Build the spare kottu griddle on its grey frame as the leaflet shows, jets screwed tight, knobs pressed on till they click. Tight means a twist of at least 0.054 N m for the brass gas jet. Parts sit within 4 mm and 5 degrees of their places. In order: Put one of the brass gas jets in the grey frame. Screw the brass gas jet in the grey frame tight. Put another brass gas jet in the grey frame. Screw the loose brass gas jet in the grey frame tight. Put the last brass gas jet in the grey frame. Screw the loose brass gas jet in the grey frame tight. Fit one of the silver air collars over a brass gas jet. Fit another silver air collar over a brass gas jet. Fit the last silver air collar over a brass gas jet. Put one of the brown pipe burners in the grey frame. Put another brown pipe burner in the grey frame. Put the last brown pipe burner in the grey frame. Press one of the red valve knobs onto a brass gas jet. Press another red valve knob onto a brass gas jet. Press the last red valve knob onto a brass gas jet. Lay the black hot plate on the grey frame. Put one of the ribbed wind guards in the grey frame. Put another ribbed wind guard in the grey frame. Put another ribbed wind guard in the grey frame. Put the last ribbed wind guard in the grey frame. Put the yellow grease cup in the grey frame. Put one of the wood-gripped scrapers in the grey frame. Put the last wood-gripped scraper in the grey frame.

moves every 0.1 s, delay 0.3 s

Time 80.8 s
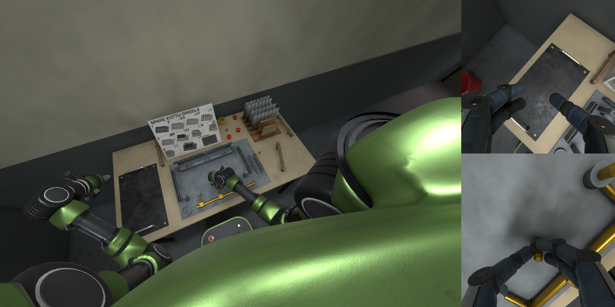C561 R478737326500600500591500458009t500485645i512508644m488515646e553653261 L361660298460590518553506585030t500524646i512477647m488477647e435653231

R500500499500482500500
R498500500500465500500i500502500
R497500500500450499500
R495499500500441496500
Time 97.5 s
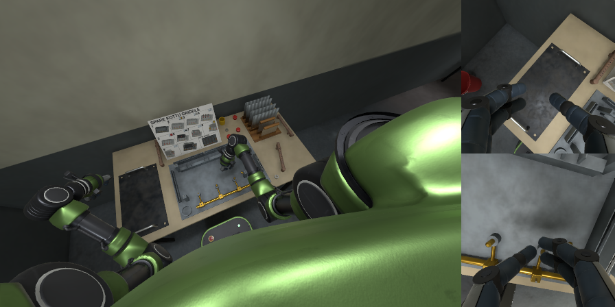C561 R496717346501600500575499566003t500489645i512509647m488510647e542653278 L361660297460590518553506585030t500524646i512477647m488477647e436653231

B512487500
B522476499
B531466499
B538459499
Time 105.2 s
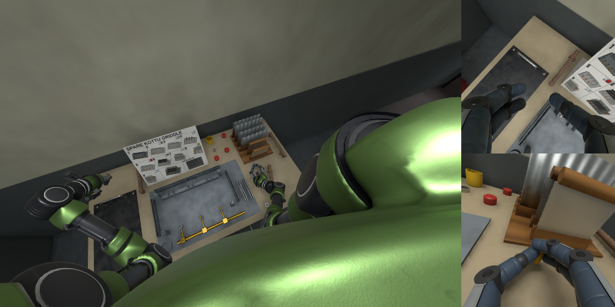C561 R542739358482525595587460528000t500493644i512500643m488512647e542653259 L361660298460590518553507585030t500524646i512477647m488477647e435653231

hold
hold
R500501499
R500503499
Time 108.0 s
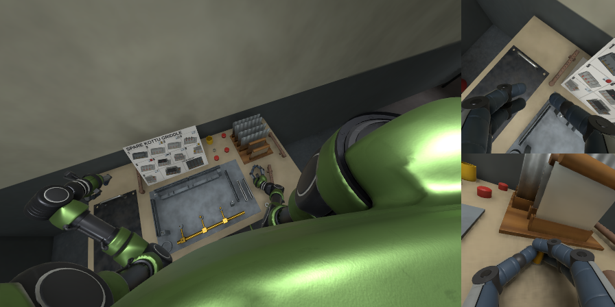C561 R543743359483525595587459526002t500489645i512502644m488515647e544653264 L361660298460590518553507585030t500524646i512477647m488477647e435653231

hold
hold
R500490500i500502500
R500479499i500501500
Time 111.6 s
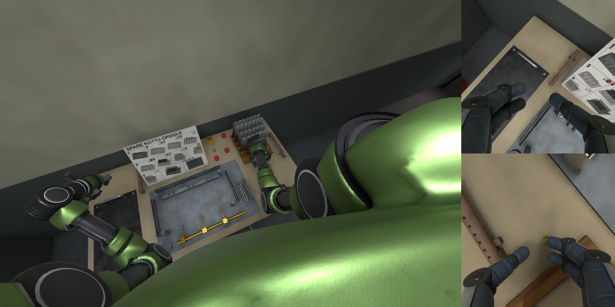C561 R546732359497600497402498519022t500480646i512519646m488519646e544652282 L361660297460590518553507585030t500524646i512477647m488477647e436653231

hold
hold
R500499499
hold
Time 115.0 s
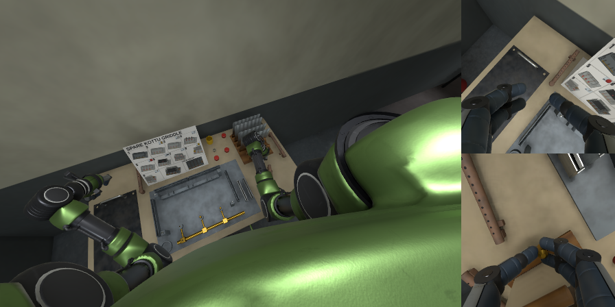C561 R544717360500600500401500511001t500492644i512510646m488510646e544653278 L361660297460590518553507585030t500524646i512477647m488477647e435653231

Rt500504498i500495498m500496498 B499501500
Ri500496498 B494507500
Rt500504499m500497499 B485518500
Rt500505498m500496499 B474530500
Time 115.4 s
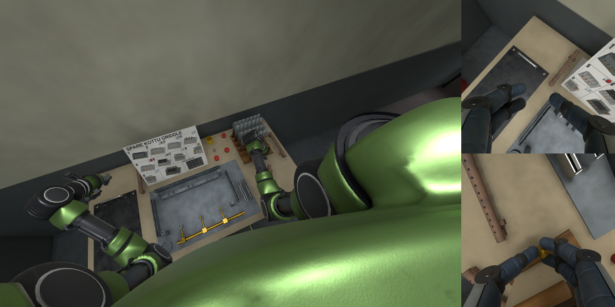C561 R544717360500600500401500511001t500493644i512510646m488510646e544653277 L361660297460590518553507585030t500524646i512477647m488477647e435653230

R497496494501500499500t500507497i500494498m500495498 B466538500
B462542501
Rt500506497m500495498 B464541501
Rt500505498i500495498 B469535500
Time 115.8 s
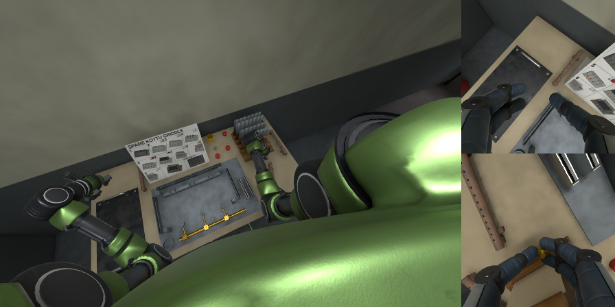C561 R543717358499600499401499511001t500492645i512510646m488510646e542653271 L361659295460590517553507585030t500524646i512477647m488477647e433653224

B479525500
B490512500
hold
R503503505
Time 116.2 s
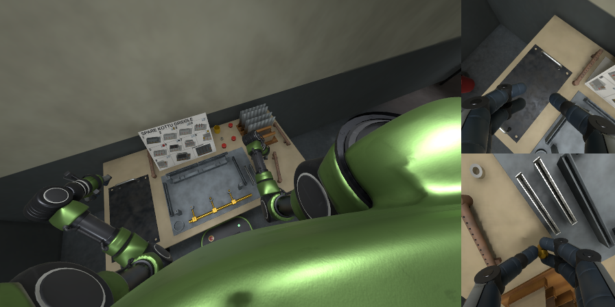C560 R545716362501600501401501511001t500492644i512510646m488510646e545653280 L362660299460590519553506585030t500524646i512477647m488477647e436653233

hold
hold
hold
hold
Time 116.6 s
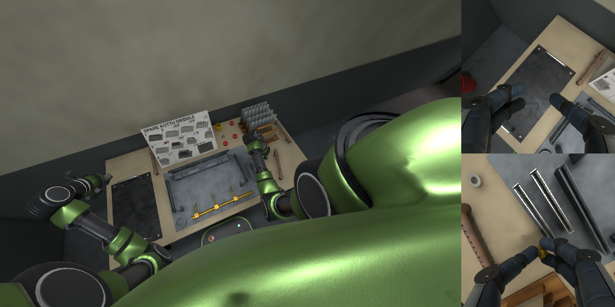C561 R544717360500600500401500511001t500492644i512510646m488510646e544653277 L361660297460590518553507585030t500524646i512477647m488477647e435653230

hold
Rm500496499
hold
hold
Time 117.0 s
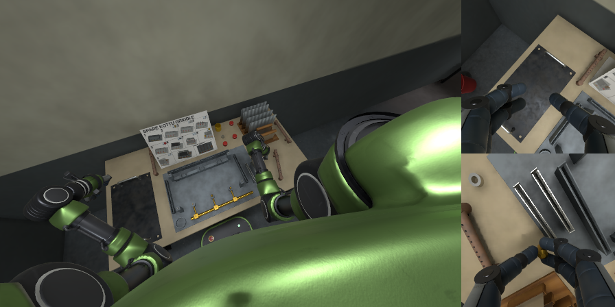C561 R544716360500600501401500511001t500492644i512510646m488510646e545653278 L361660298460590518553506585030t500524646i512477647m488477647e436653231

hold
Rt500504498
R495499495500501500500i500496499
R486501490500504500500t500504499m500497499
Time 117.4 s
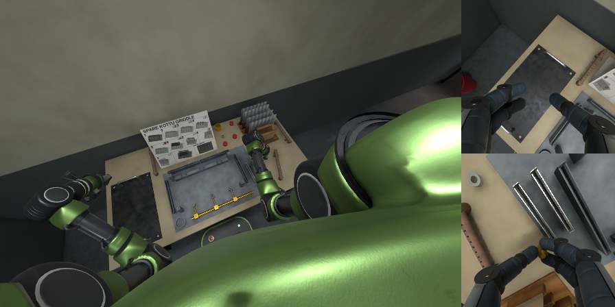C561 R544717360500600500401500511001t500492644i512510646m488510646e544653277 L361660297460590518553507585030t500524646i512477647m488477647e435653230

R471503481501507500500
R455505470502510501500
R443506461505511504500t500503499
R437506456509511507500t500502499i500498499m500498499
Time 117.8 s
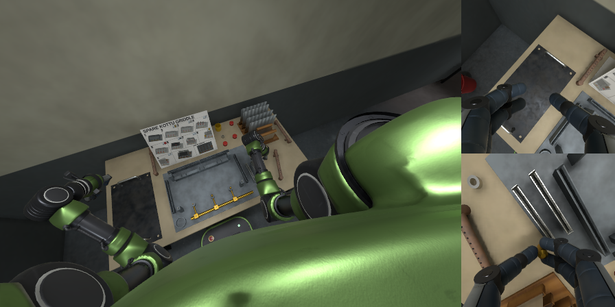C561 R541717359500600500401500514001t500492645i512510646m488510646e544653277 L361660297460590518553506585030t500524646i512477647m488477647e435653231

R435507454511512511500t500501499m500499499
R434507454511515514500i500499499
R434507455508519517500t500501500m500499500
R434507455504523517500t500503499i500498499
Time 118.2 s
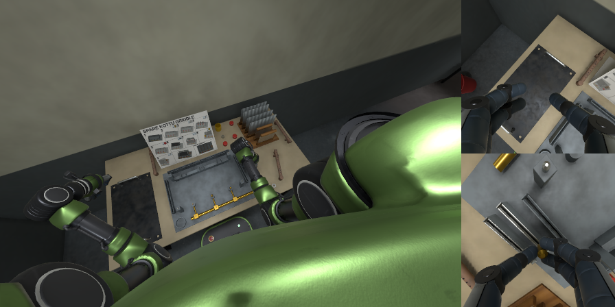C561 R520719344495599510404493527002t500491645i512510646m488510646e546653268 L361660297460590518553507585030t500524646i512477647m488477647e436653230

R434508456500527516500t500506497i500495498m500496498
R433508456495529514500t500507497m500495498
R432508456491530510500t500505498
R432508456487529506500t500506498i500495498m500495498
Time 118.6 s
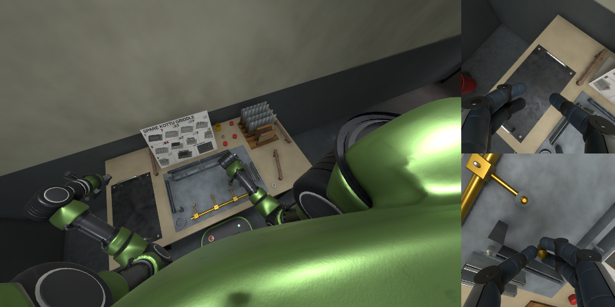C561 R499721332483597520414476545002t500491645i512510646m488511647e550653264 L361660298460590518553507585030t500524646i512477647m488477647e435653231

R431508457485527500500i500494498m500494498
R431509457484523494500
R431510458484519490500i500495498m500495498
R432512459486514487500t500504498i500497499m500496499
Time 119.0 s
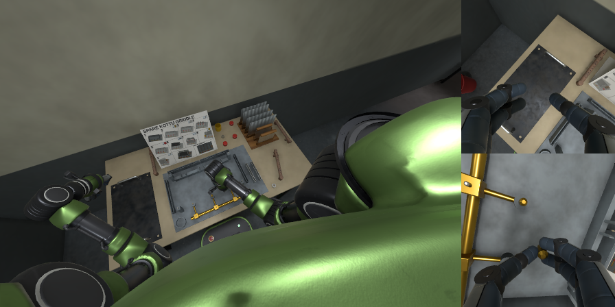C561 R476725317481596518437474573000t500492644i512510646m488510646e543653270 L361660298460590518553507585030t500524646i512477647m488477647e435653231

R439514463489511489500t500503498m500497499
R452516469493509493500t500502499i500498500m500498499
R468514478496508498500
R484509488t500504499i500497499m500496499
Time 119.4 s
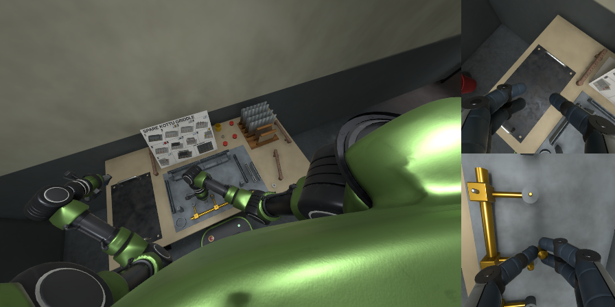C561 R454729302496600504453494588000t500492645i512509646m488510646e520649280 L361660298460590518553507585030t500524646i512477647m488477647e436653231

hold
Rt500503499m500497499
Rt500502499i500499499m500498499
hold
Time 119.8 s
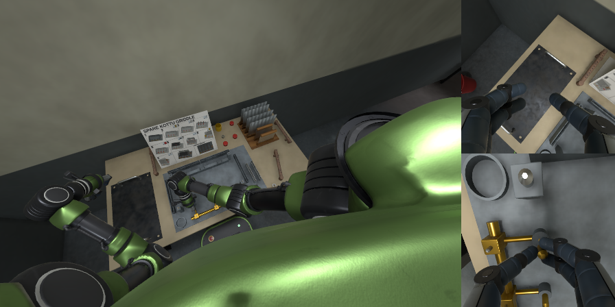C561 R444733295501600500460500592001t500492645i512510646m488510646e511645282 L362660297460590518553506585030t500524646i512477647m488477647e436653231

Rt500501500i500499500m500499500
hold
R501500500t500502499m500498499
Ri500498499
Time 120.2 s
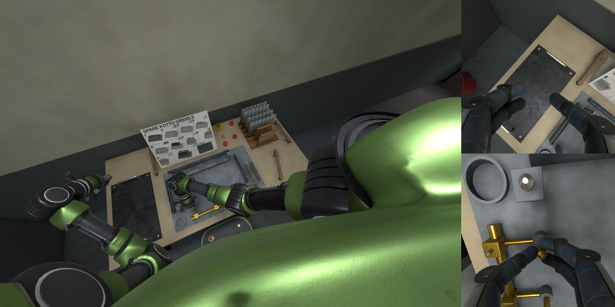C561 R443734295500600500461500592001t500492645i512510646m488510646e511645282 L361660297460590518553506585030t500524646i512477647m488477647e436653231

Rt500502499
Rt500501500
Rt500502500
Rt500503499
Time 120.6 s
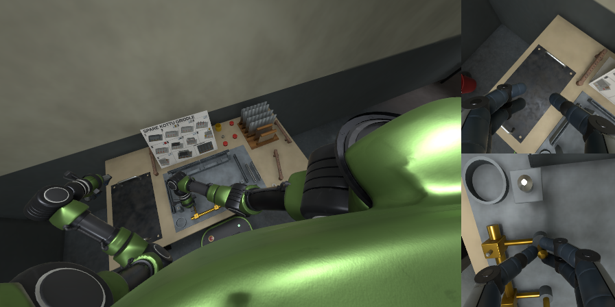C561 R443734295500600500461500592001t500492645i512510646m488510646e511645282 L361660297460590518553506585030t500524646i512477647m488477647e436653231

Rt500503499
R502501499501500500500t500502499i500499500m500499500
R502503499t500501500
R502505499
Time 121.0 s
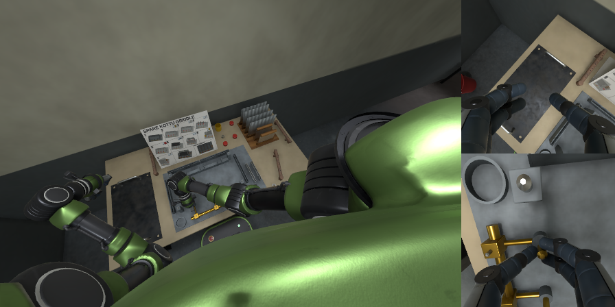C561 R443734295500600500461500592001t500491645i512510646m488510646e511645282 L361660297460590518553506585030t500524646i512477647m488477647e436653231

R501506499
R501506499i500499500m500499500
R501505500
R501505500
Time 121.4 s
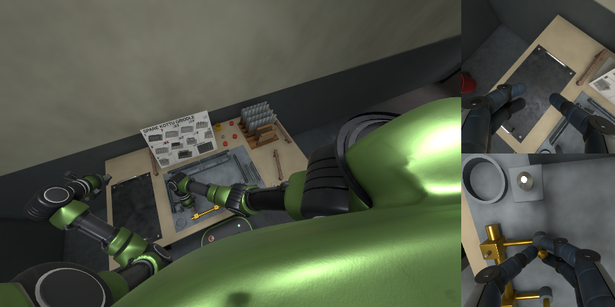C561 R443735295500600501461499592002t500491646i512510646m488511647e510645282 L361660297460590518553506585030t500524646i512477647m488477647e436653231

R501505500t500501500
hold
Ri500501500
Rt500501499
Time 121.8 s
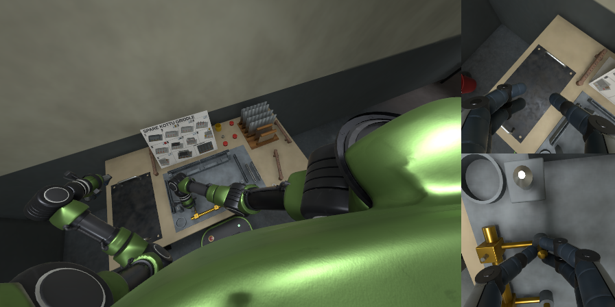C561 R443737295500600501461499592002t500491646i512510647m488511647e509644282 L361660297460590518553506585030t500524646i512477647m488477647e436653231

hold
hold
R500501499500522500500
R499501499501544500500
R499501500500561500500
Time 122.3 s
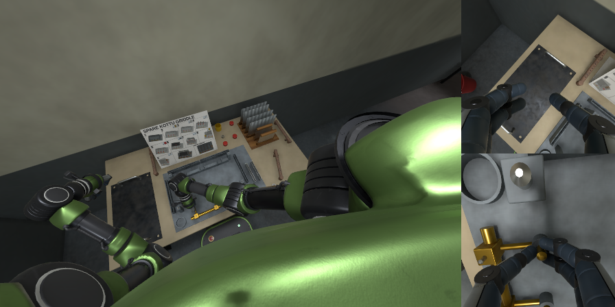C561 R443738295500600501460499592003t500490646i512510646m488510647e509644283 L361660298460590518553506585030t500524646i512477647m488477647e436653231

R499500500500566500500
R499500500500567501500
R499500500500567501500
R499500501500567501500
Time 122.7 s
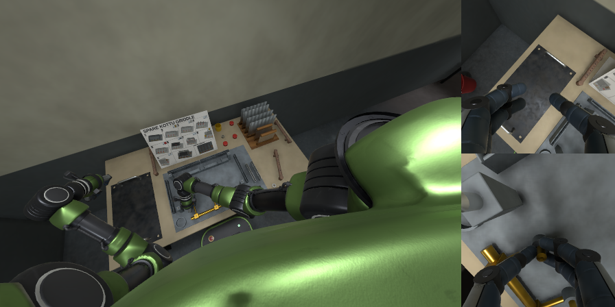C561 R442738295501600501517499599003t500490646i512510646m488511647e518648280 L361660297460590518553506585030t500524646i512477647m488477647e436653231

R499500502500567502500
R500500502501564502500
R500500502501560502500
R500500501501546502500t500501500m500499500
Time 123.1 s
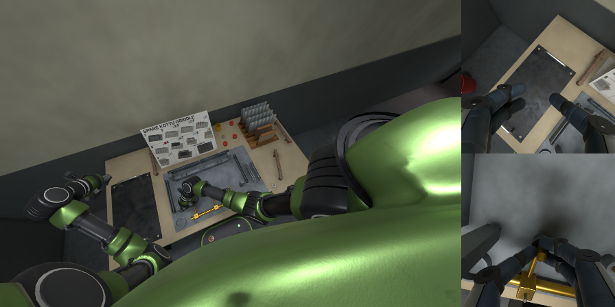C561 R442738296502600500582498558004t500490646i512510646m488511647e530652275 L361660298460590518553506585030t500524646i512477647m488477647e436653231

Rt500500499m500501500
R500500500501511501500t500498500i500502500m500502500
Rt500497500i500503500m500503500
Rt500495500i500505500m500504500
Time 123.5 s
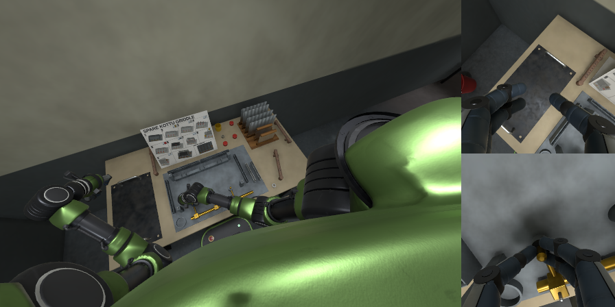C561 R441738297501600500600499504004t500490646i512510646m488512647e535653272 L361660298460590518553506585030t500524646i512477647m488477647e435653231

Rt500494500i500505500m500505500
Rm500505500
Rm500504500
Rm500503500
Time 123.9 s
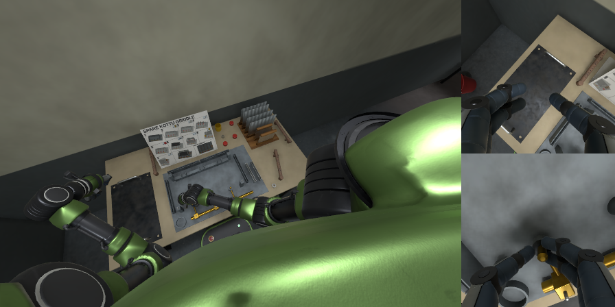C561 R441738297501600500600499501012t500485645i512514646m488515647e536653271 L361660298460590518553506585030t500524646i512477647m488477647e436653231

hold
R502499499500489500500
R502499499500472500500
R502499499500456500500m500499500
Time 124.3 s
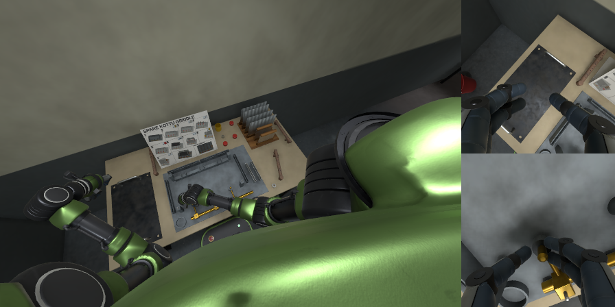C561 R441738297501600501600499501018t500483645i512516646m488519646e536653271 L361660298460590518553506585030t500524646i512477647m488477647e436653231

R501498499500444499500m500498500
R500498499501438497500
R499497499505434494500m500498500
R499497498508433493500
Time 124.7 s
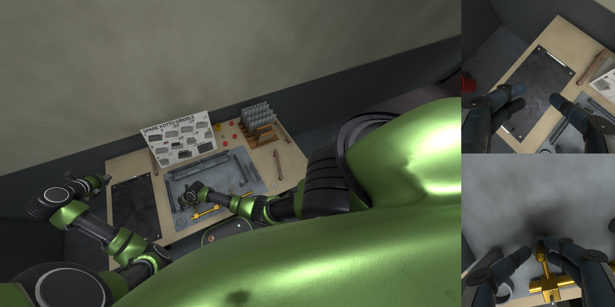C561 R442738296502600501591498542018t500482645i512516646m488518646e533652273 L361660298460590518553506585030t500524646i512477647m488477647e436653231

R499497497509433494500
R500497497507433496500
R501497498504434498500
R502498498502434499500
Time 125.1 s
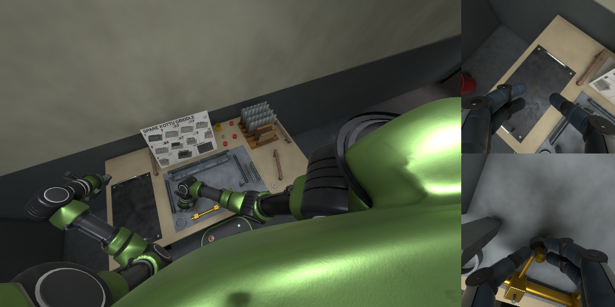C561 R442738296503599512535488593017t500482646i512516646m488517646e522650277 L361660297460590518553506585030t500524646i512477647m488477647e436653231

R503499498500434499500
R503499497500433499500
R504499497500433499500
R505499498500434499500
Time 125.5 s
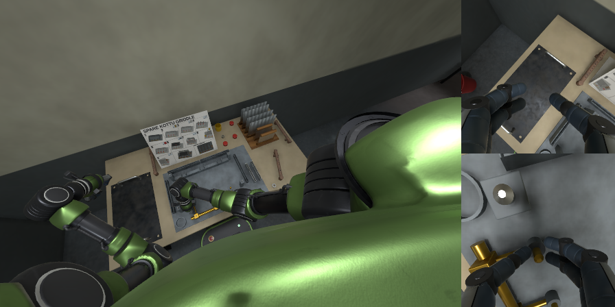C561 R442737296493599515460484590017t500482646i512516646m488516646e515647278 L361660298460590518553506585030t500524646i512477647m488477647e436653231

R505499499500434499500
R504499500500434499500
R504499500500433498500
R504499500500433496500
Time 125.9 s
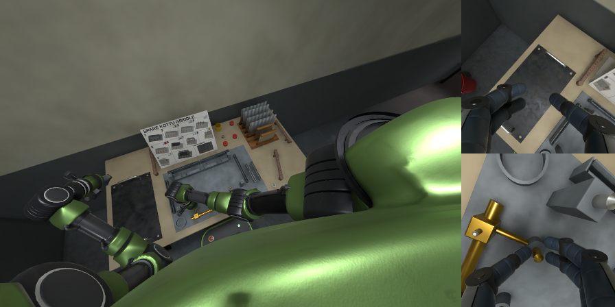C561 R442737295485599506408484535017t500482646i512516646m488516646e512646277 L361660297460590518553506585030t500524646i512477647m488477647e436653231

R504499500503433492500
R503499500506434490500
R502499501508434491500
R502499501507434494500
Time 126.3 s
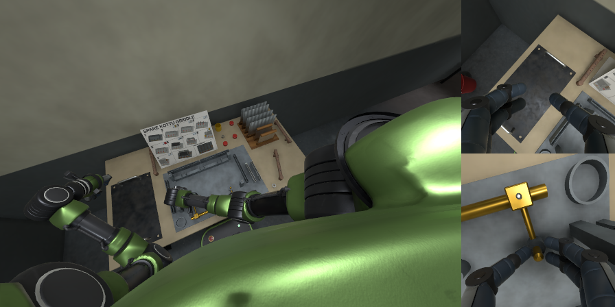C561 R443737295489599495410488459017t500482646i512516646m488516646e512647275 L361660298460590518553506585030t500524646i512477647m488477647e436653231

R503500502505434497500
R503500502503438499500t500505500i500495500m500496500
R503499502502457500500
Rt500505500m500496500
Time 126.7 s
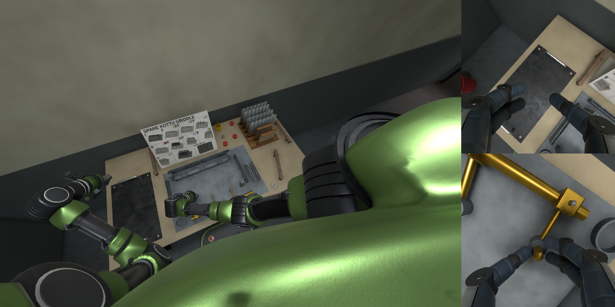C561 R444737296500600499465499406017t500482645i512516646m488516646e518649271 L362660298460590518553506585030t500524646i512477647m488477647e436653231

Rt500501500i500499500m500499500
Rt500504498i500497499m500496499
Rt500509495i500493497m500492497
R501500499500505500500t500508496i500494497m500493497
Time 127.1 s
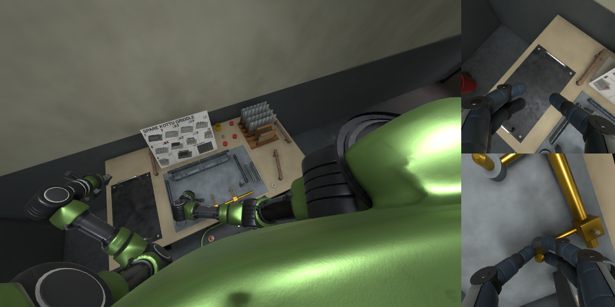C561 R444737297501600501502501400008t500487646i512512646m488514647e524651270 L361660298460590518553507585030t500524646i512477647m488477647e435653231

R501500498500524501500t500508497i500495498m500493497
R500499497499545501500m500493497
R500499496497560502500
R499499497495565503500t500509497i500498500m500491497
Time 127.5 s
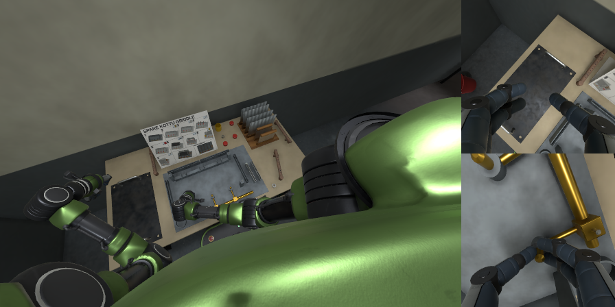C561 R444737296501600501494501400002t500490644i512506644m488512646e523651270 L361660298460590518553506585030t500524646i512477647m488477647e436653231

R499499497493567506500t500511495i500497499m500490496
R499499497493567508500t500512495i500496499m500489496
R499499497495567509500t500514494i500496498m500488495
R498498498497567507500t500513494
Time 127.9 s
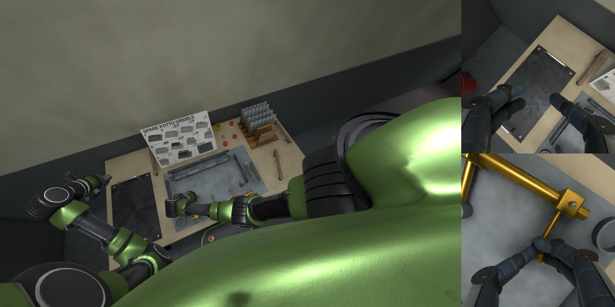C561 R444737295496600497430495429001t500490644i512504643m488512646e513647273 L361660298460590518553506585030t500524646i512477647m488477647e436653231

R496498498499567504500m500487495
R495498499499567502500
R495498500500567501500m500486494
R495498501500567501500
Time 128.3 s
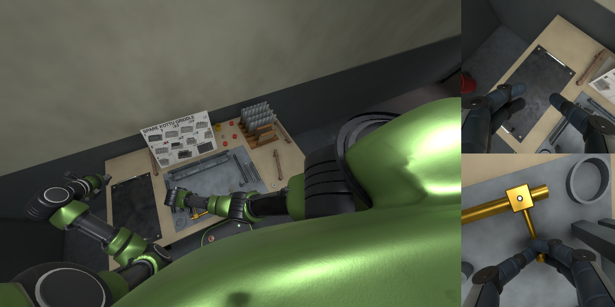C561 R443737295485599501401485499000t500491644i512501642m488512646e512647276 L361660297460590518553507585030t500524646i512477647m488477647e435653231

R495498502500567501500
R496498503500568501500
R497498504500568502500
R497499505500568502500
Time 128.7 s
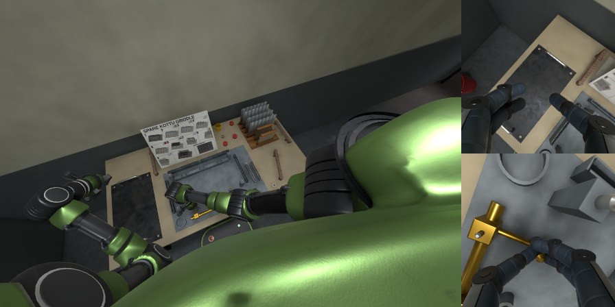C561 R442737295490599512429484569000t500491644i512501642m488512646e512646278 L361660298460590518553506585030t500524646i512477647m488477647e436653231

R498499505498567502500
R500498506495567502500
R501498506491567504500
R503499506490568507500
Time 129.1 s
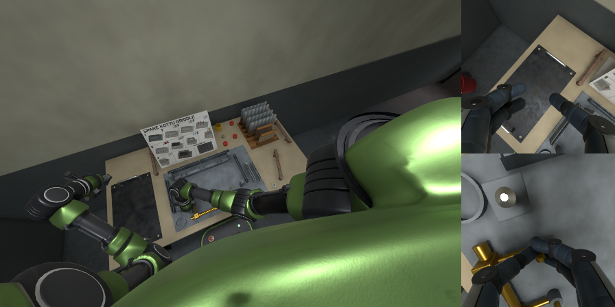C561 R441737296501599516499484599000t500491644i512501642m488512646e517648278 L361660298460590518553506585030t500524646i512477647m488477647e436653231

R504499506492568508500
R505499504496567507500
R505498503498563505500
R506499502500559503500t500511495m500488495
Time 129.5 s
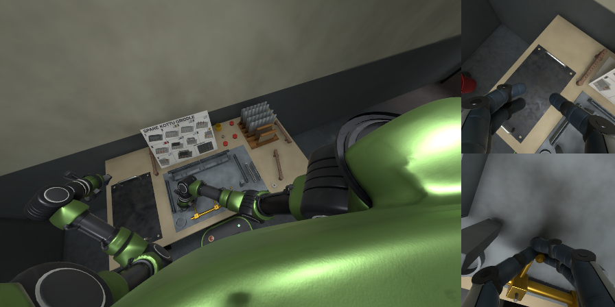C561 R442737297504600503570495571000t500491644i512501642m488512646e527651276 L362660298460590518553506585030t500524646i512477647m488477647e436653231

R504499501500544502500t500505498i500499500m500495498
R503499500501525502500t500500499i500501500m500501500
R502498500501510501500t500499500i500502500m500502500
Rt500498500i500504500m500503500
